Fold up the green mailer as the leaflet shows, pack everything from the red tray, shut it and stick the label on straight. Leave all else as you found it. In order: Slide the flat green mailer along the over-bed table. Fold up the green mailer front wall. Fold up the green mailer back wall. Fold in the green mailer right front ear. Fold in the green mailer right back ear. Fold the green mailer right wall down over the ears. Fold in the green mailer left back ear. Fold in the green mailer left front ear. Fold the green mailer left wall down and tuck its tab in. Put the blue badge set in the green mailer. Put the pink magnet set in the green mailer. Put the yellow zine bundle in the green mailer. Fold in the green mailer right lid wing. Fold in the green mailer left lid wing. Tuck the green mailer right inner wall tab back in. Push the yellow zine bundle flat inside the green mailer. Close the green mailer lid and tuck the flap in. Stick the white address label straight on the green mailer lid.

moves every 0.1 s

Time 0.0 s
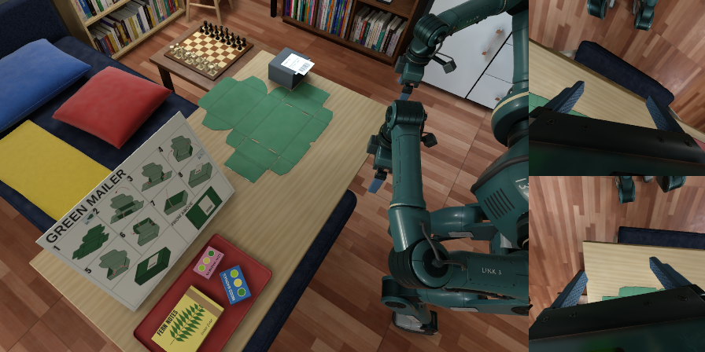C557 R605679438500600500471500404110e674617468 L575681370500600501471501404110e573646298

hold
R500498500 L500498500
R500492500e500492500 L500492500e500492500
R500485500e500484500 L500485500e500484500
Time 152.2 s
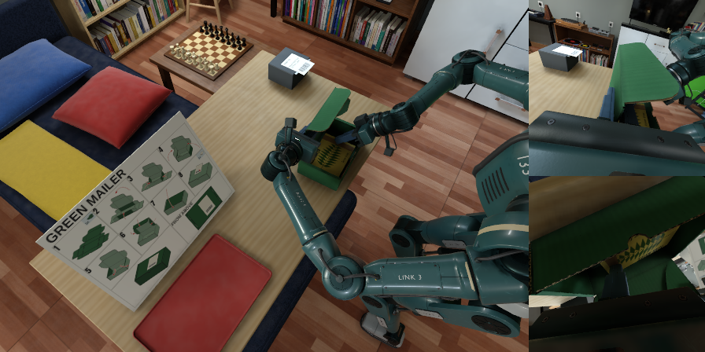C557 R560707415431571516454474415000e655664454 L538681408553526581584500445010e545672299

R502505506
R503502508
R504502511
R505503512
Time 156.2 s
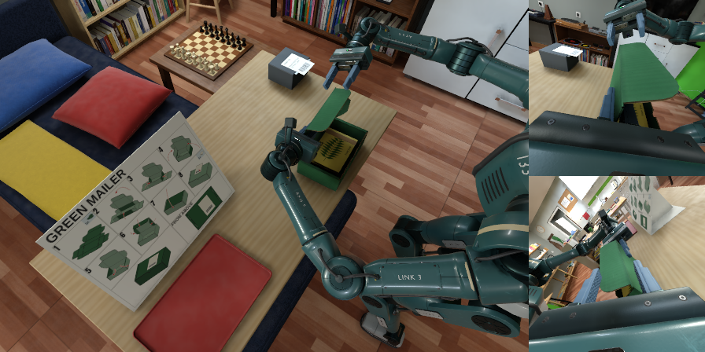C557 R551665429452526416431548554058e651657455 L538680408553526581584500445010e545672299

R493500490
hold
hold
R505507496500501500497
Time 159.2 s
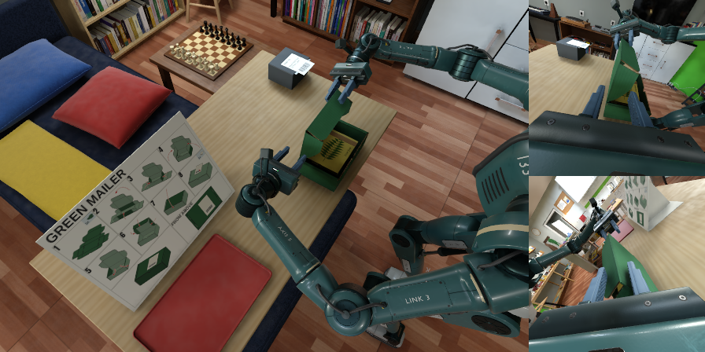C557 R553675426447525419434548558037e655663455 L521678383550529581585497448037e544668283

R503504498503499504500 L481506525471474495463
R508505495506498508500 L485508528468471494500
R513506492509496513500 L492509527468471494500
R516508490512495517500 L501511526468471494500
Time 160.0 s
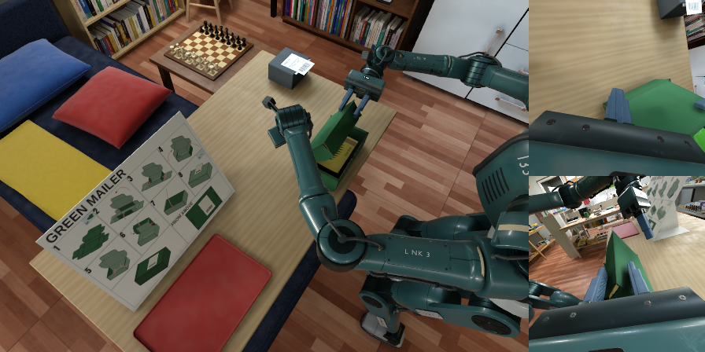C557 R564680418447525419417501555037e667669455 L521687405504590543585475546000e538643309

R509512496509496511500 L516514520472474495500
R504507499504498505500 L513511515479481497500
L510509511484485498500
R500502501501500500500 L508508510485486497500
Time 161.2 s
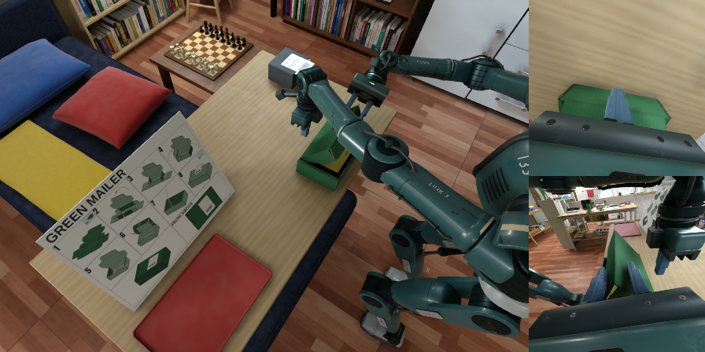C557 R566682417447525419415488551037e670671454 L533702419503600499555499584000e567642354

L508511505499500500500e516507510
Re500497501 L510510499e487513489
R499502501501500500500 L507506494e473515478
R501504500503499503500 L505500495
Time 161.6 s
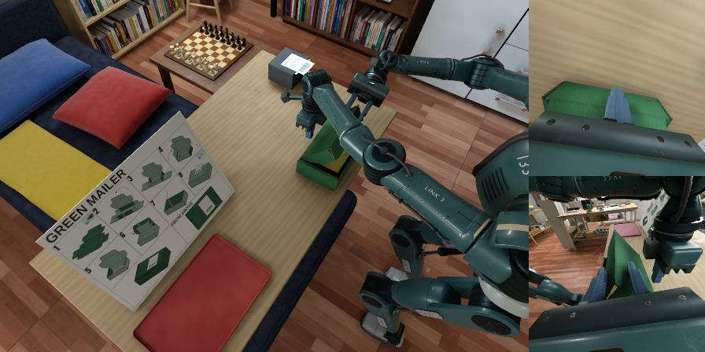C557 R566682417447525419415488551037e670671454 L538706420503600498555500584000e566646352

R504508498505498506500 L506501496
R507512496507497510500 L504501498
R508515495509496513500
R507515496509496513500
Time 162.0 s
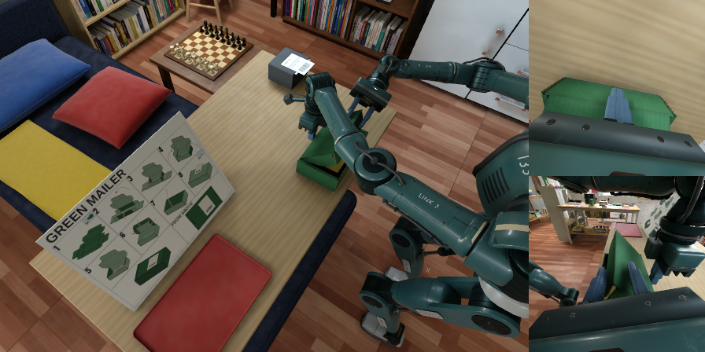C557 R569686415447525419416471546037e673673453 L539707419503600498555500584000e563648349

R506513497508497511500
R504509499505498506500
hold
R499502501501500500500
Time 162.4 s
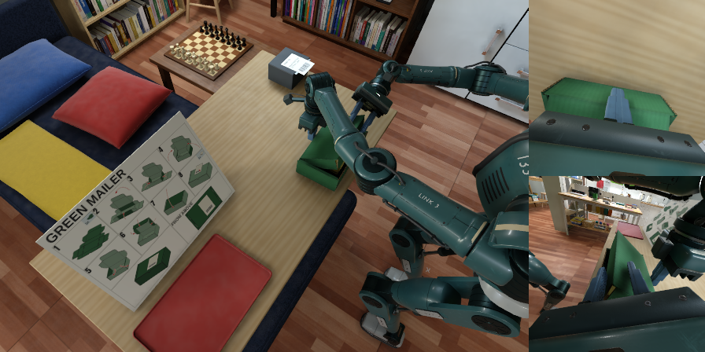C557 R571689414447525419418459541037e675675452 L539707419503600498555500584000e563648349

hold
R500503500501500501500
R503509499505500507500
R505516497509500513500
R505517498510500514500
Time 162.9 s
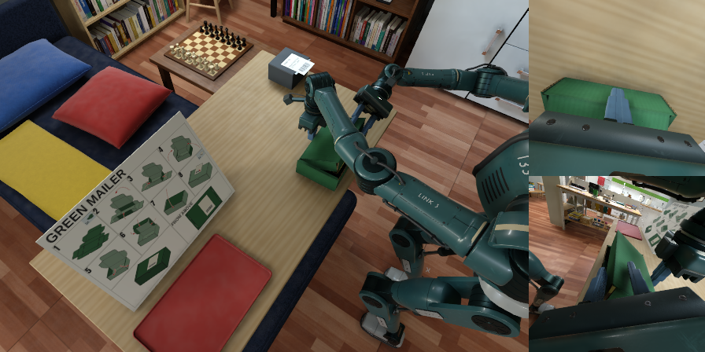C557 R572692413445525420423448537037e677677451 L539707419503600498555500584000e563648349

R503513499507500510500
R502506500499498497500
R502500500492497485503
R501498500488500480500
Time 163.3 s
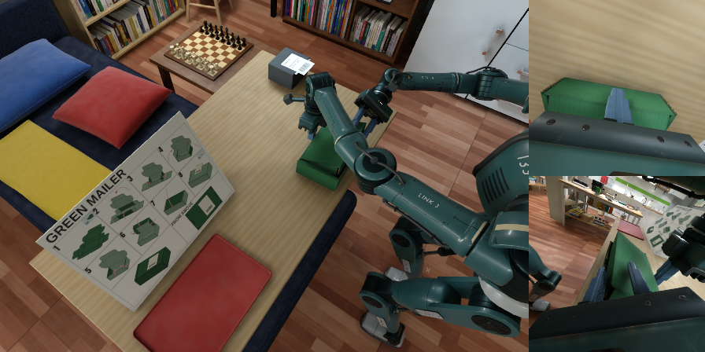C557 R573695413446525420423446535038e677678451 L539707419503600498555500584000e563648349

R500498499487504479504
R501500498488506479500
R502500498489506481500 L500498500501501500540
R502502498490505484500 L497487502508506501540
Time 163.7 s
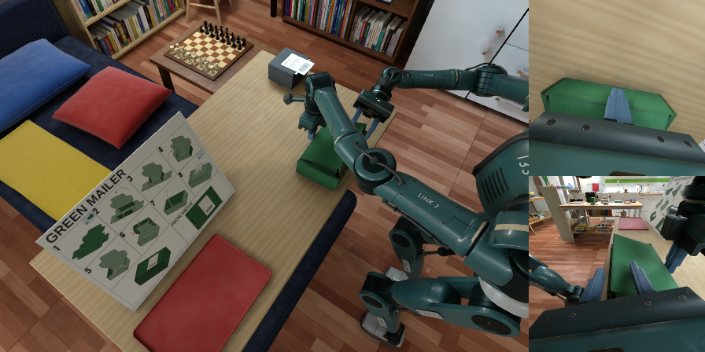C557 R574695412449526418414482548045e677676452 L539706419503600498555500583000e562648349

R501503499492503488500 L494475503515513503540
R501505499494503490500 L492469501518516504540
R501509499497502494500 L489468495521520504540
R502512499 L484469487525523505532
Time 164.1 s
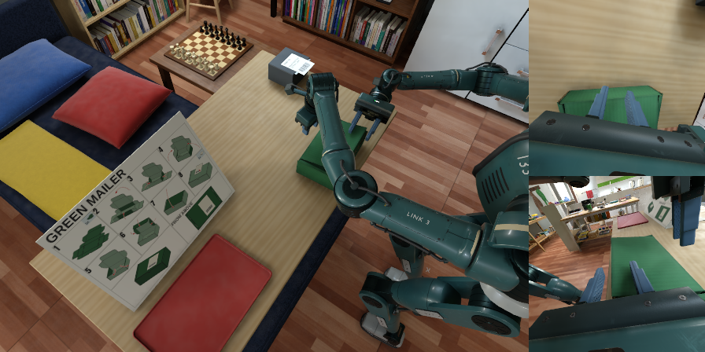C557 R574697412449525418415499553045e677676452 L536694419500597524574484566035e548649332

R501512498 L478472476527524505500
R500510499 L476477468527524505500
R500508500 L476481464528525505500
R500507500 L480484462528525505500
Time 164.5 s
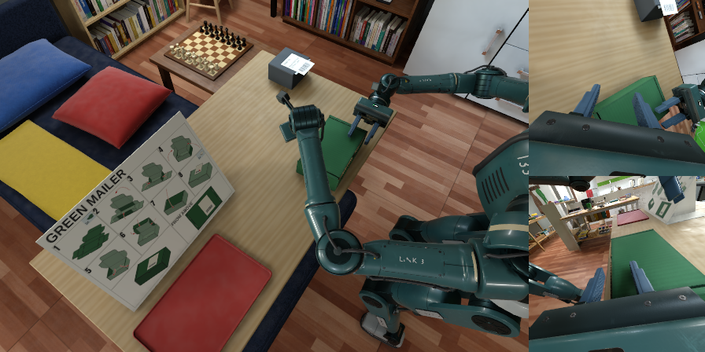C557 R575701411449526418415499553045e677677451 L527684408505583556591473531058e539656302

L487489459527525505500
L495495455527524505500
L500499453527524505500
L502500452527525505500
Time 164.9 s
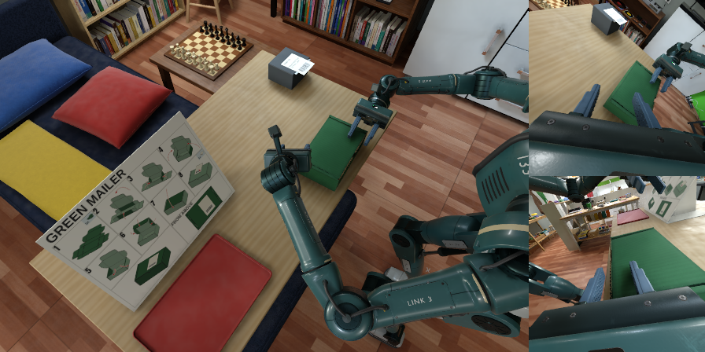C557 R575702411449525418415499553045e677678451 L523680389525556579597478485058e544666278

L503501452527525505500
L502501455526523504500
L501501472517515502500
L501501491
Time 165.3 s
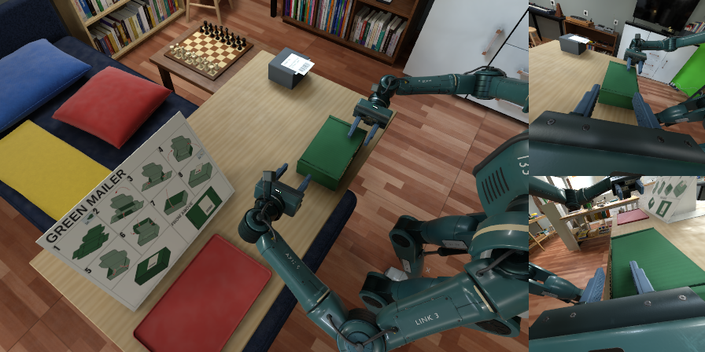C557 R575702411449526418415499553045e677678451 L524680369549528583586499450058e549673271

hold
L501501501
R500498501498501498483 L501501501500500500500
R502483505488508494500
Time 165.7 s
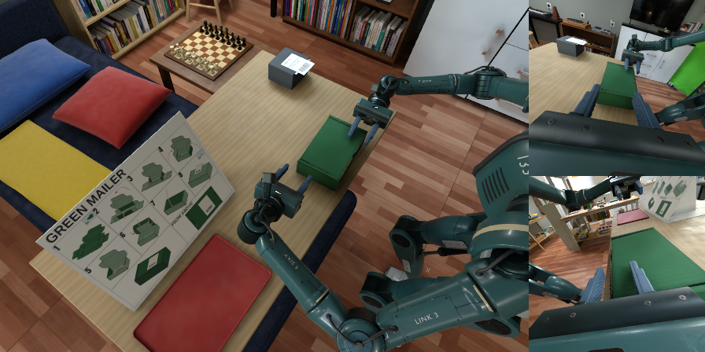C557 R575702411449525418415500553045e677678451 L524680369551526582585500447058e549673271

R502469512478516491500 L500501500
R499473525474520489500e524495502
R495485537473520489500
R492493544473520489500
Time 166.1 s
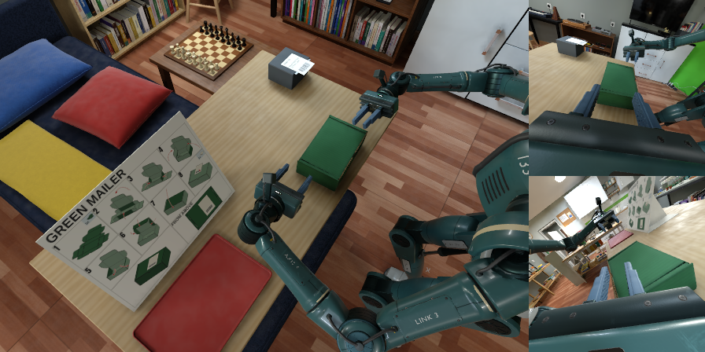C557 R574692421430507429435535568028e686676451 L524680369551526582585500447058e549673271

R491496545473520488500
R490496546473520488500
R490497546473520489500
R490497547473520489500
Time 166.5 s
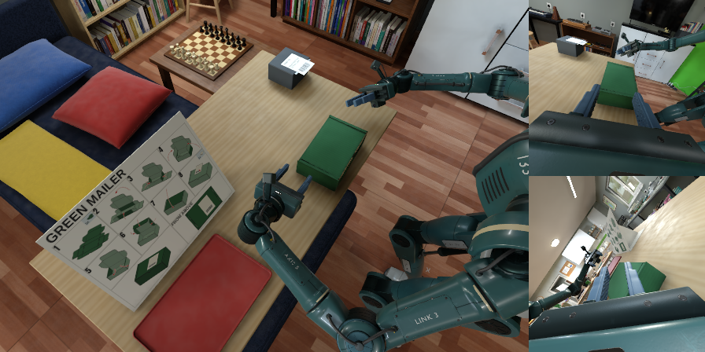C557 R571690439414497449461567563028e690677450 L524680369551526582585500447058e549673271

R491497547473520489500
R491497546473520488500
R490497546473520488500
R490497545474520488500
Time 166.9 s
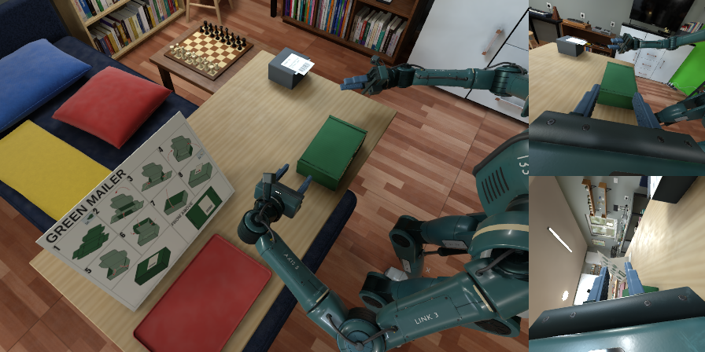C557 R566689462401500483495594533028e691674452 L524680369551526582585500447058e549673271

R490497545474520488500
R488499543474520489500
R484504540475518490500
R474514534484511493500
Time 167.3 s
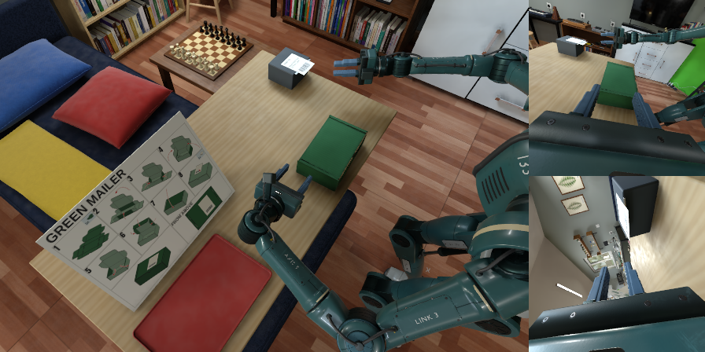C557 R561689480402515509515599493028e686665457 L524680369551526582585500447058e549673271

R466521526495504497500
R475516513
hold
hold
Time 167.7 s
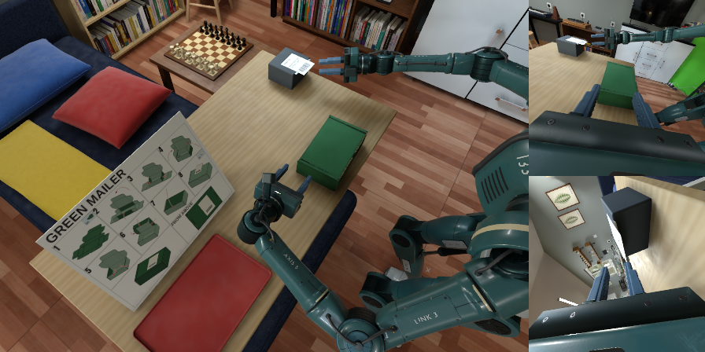C557 R551695488402518512517598488028e673665457 L524680369551526582585500447058e549673271

hold
hold
hold
hold
R499501499
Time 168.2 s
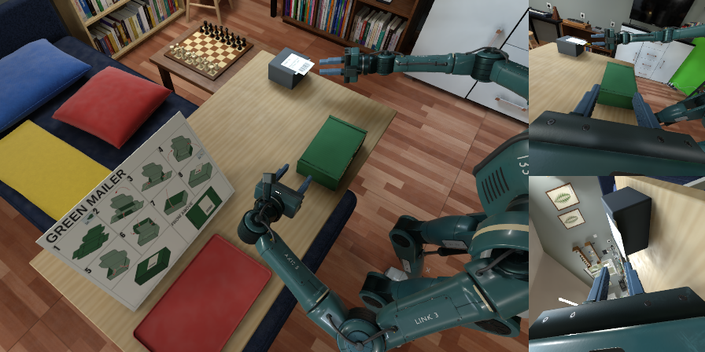C557 R551695488402518512517598488028e673665457 L524680369551526582585500447058e549673271

hold
hold
hold
R499507507
R496513512
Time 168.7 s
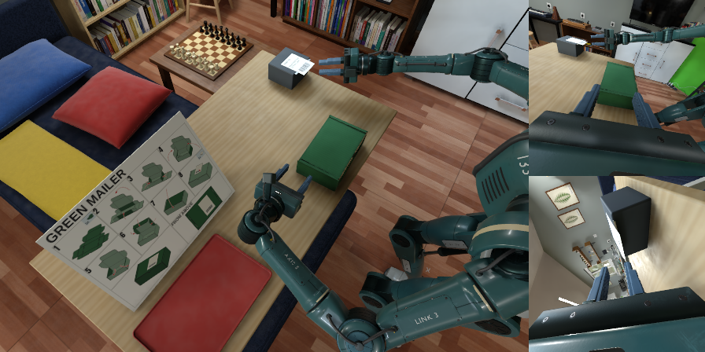C557 R551696488402518512517598488028e672666457 L524680369551526582585500447058e549673271

R490513511
R483508507
R479505504
R479503502
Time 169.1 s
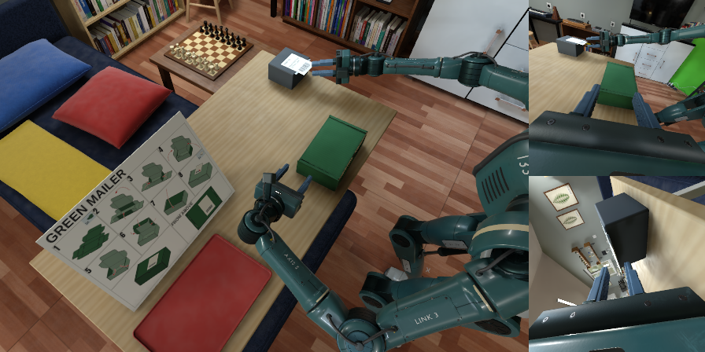C557 R544701492402518512517598488028e662668454 L524680369551526582585500447058e549673271

R487501500
R496500500
hold
R500500500500500500472
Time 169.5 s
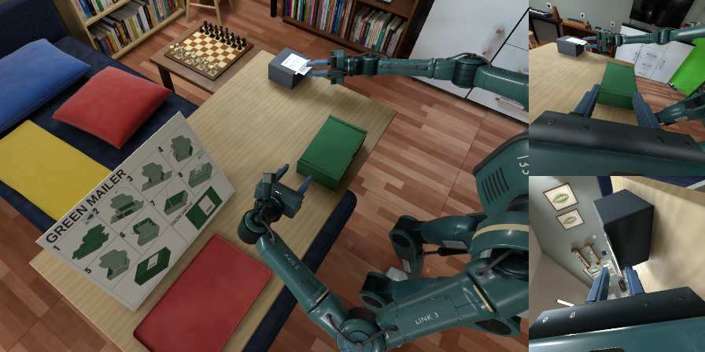C557 R541701492402518512517598488028e658668453 L524680369551526582585500447058e549673271

hold
hold
hold
hold
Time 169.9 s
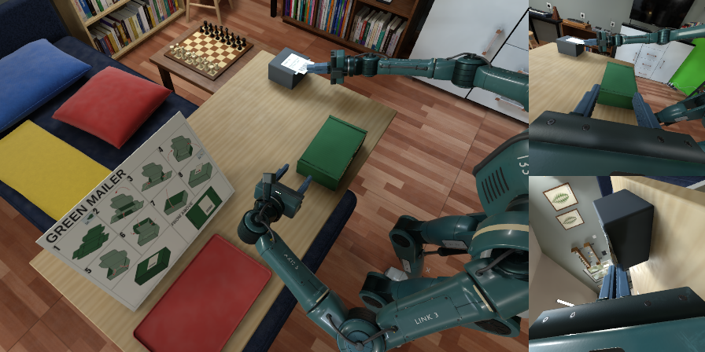C557 R541701492402518512517598488001e658668453 L524680369551526582585500447058e549673271

hold
hold
hold
R511483493 L504501509497500501460
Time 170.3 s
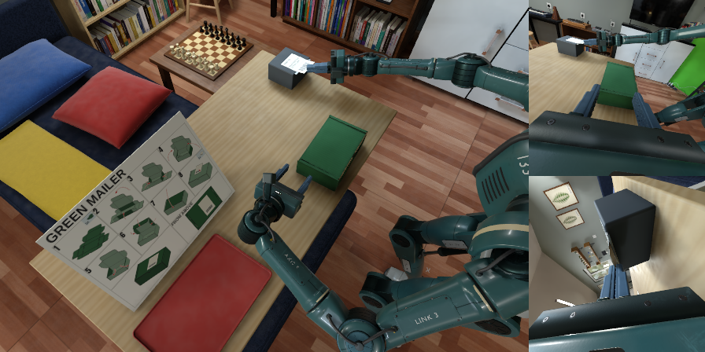C557 R541700492402518512517598489000e658668453 L524680369551526582585500447058e549673271

R523467482 L509503517495500503460
R528469469 L512502520495500504460
R523483457500499500500 L511503520494500504460
R516495449500498500500 L510504521494500504460
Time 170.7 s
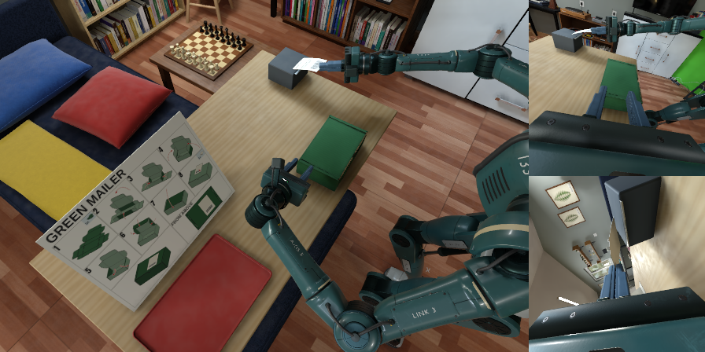C557 R551690479402519512517598489000e676663458 L528681377550535580585500447031e548673275

R512500446500498500500 L510504520495500503500
R511501444 L511504520495500503500
R511501445500498500500 L510506519494499504500
R510502446e510520489 L510507519494500504500
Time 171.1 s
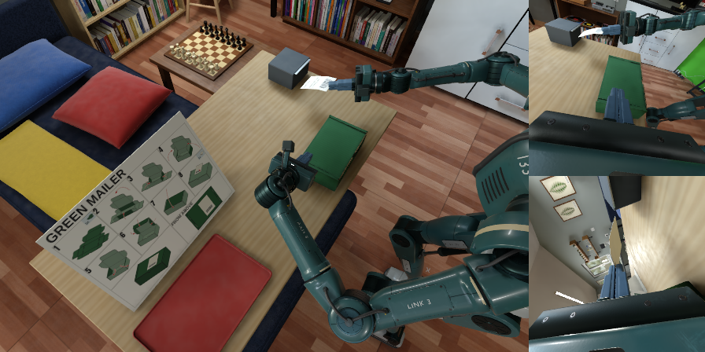C557 R555690459402519510518598489000e684669456 L532683384548542577585500447000e546672281

R510502446e507521488 L510508519494500504500
R510503445500498500500 L510508519495500504500
R510502445 L510509518495500504500
R510502444 L510510518494500503500
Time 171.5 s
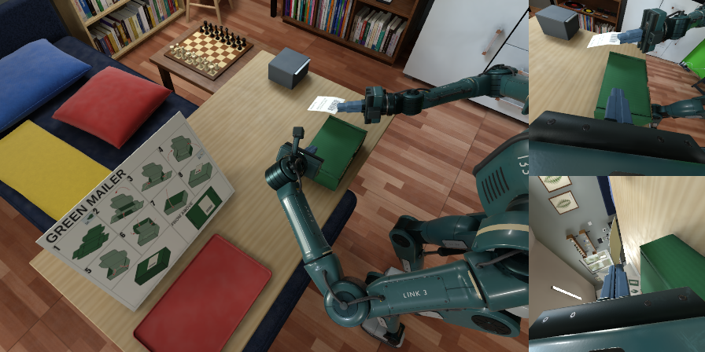C557 R561690432402519508518598489000e686677451 L537687394545553572585500447000e545671288

R510502444500499500500 L509510519494499503500
R510503445500498500500 L509509519495499504500
R509502449 L509509517495500504500
R506501468 L505506510
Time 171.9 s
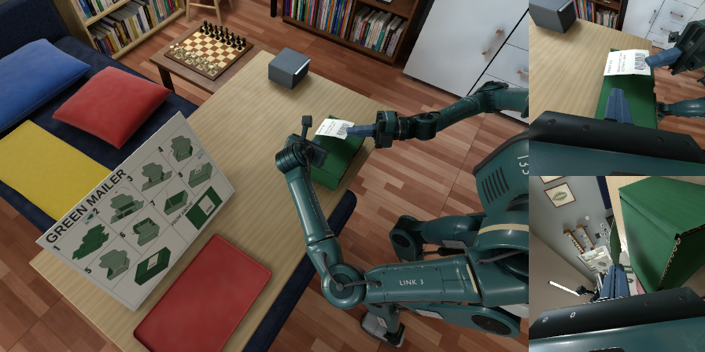C557 R565691408402518506518598489000e683687443 L541691402542561568585500448000e544670295

L502502503
hold
hold
hold
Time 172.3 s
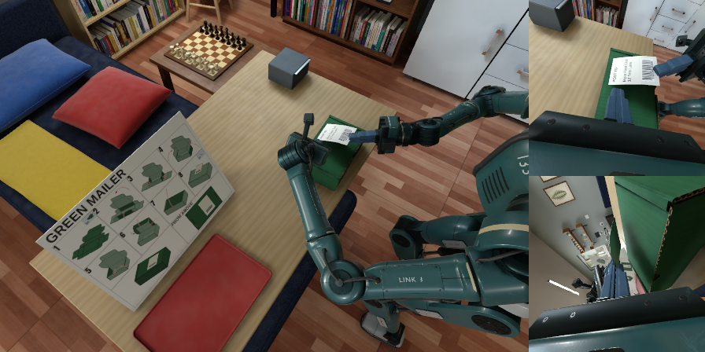C557 R566691406402518506518598489000e683688442 L542692403541561567585500448000e544670296

hold
R502503499500499500500
R504506499500498500500 L501500502
R503510499 L506502510
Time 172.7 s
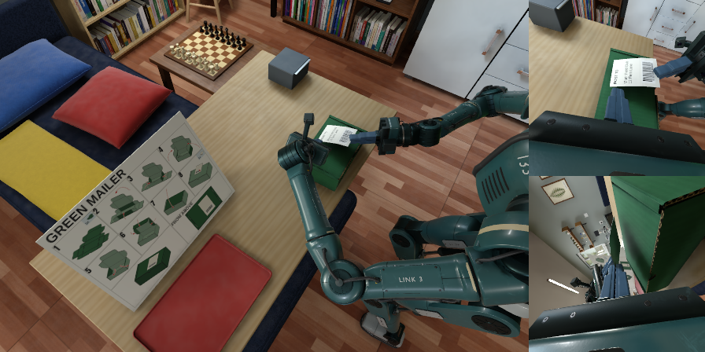C557 R566692405402518504518598490000e684688442 L542692403541561567585500448000e544670296

R502513499 L513505521
R502514499 L519507529
R503513499 L520508532
R502509499 L515509524
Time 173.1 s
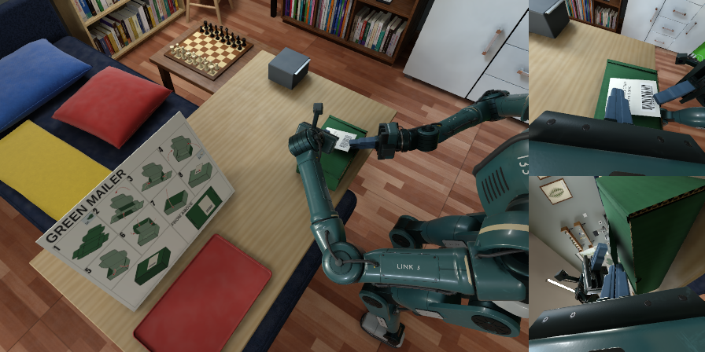C557 R568698405402518504518598490000e686690440 L550695416542561567585500447000e546671306

R501506499 L508511512
R501503499 L502511504500499500500
L501510501
L501509500
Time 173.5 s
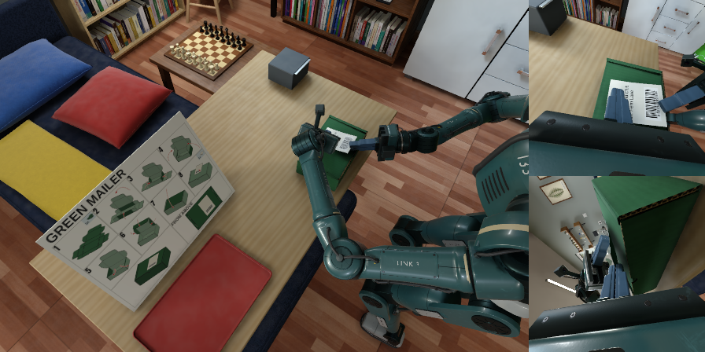C557 R568699405402518504518598490000e687691439 L551700417541561567585500448000e548673309

L500508500
hold
R500501500500500500513
hold
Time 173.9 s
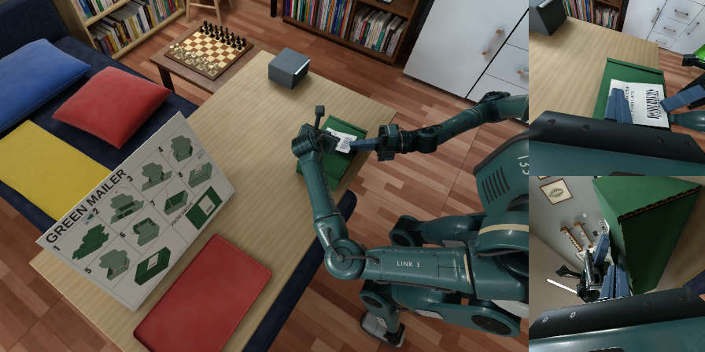C557 R568699405402518504518598490001e687691439 L551700418541561568585500448000e548673309

hold
hold
R502501500
R512499499
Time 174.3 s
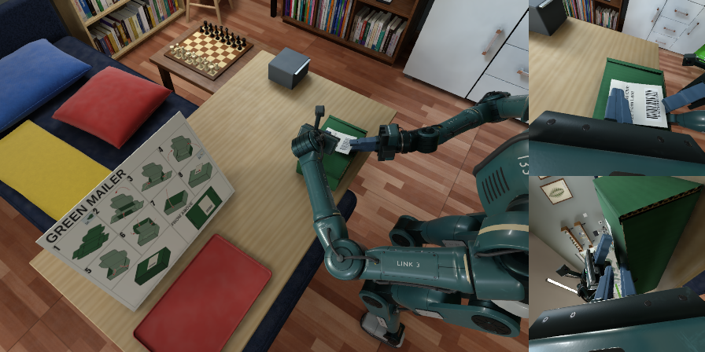C557 R569699404402518504518598490013e687691439 L551700418541561568585500448000e548673309

R525498500500500500517 L500504499
R531495513500500500500 L503498497
R530494525499498500540e536469517 L506493495
R526492531496491499534 L514492491
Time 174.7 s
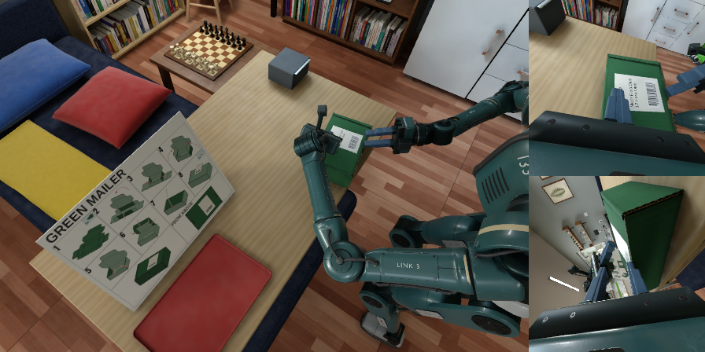C557 R581696411402518501517598489039e700683443 L553698416541561568585500448000e547673307

R521490530493482498500 L521498488
R518489530492478498500 L515507491
R518488530492477498500 L505512497
R518486529491476498500 L500508500
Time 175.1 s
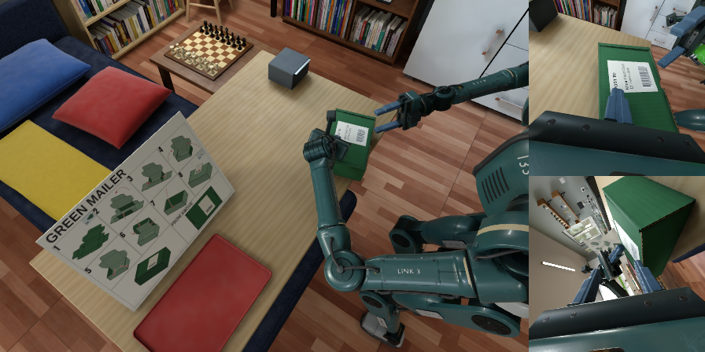C557 R589691423408518467525596484060e712664450 L558700413541561568585501448000e548675303

R517486526492478498500 L501503499
R510491517495487499500 L502498497
R503496506 L506492495e500501497
R500499500500499500500 L515491491
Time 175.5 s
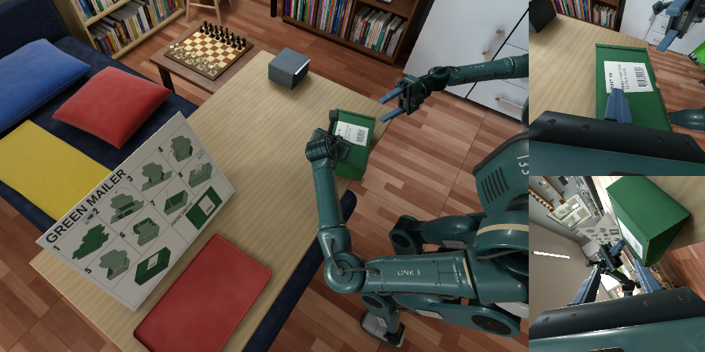C557 R593688429414517451529594482060e712659452 L559699412541561567585500448000e548675302

L521498487
L514507491
L505512497
L500509500
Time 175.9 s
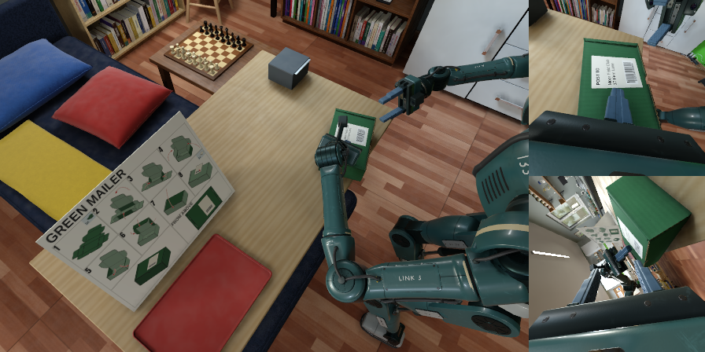C557 R593688429415517451529594482060e712659452 L565700409541561568585500448000e549677298

hold
hold
hold
R500500500500500500510 L497483486499500500540
L492465472499500500540
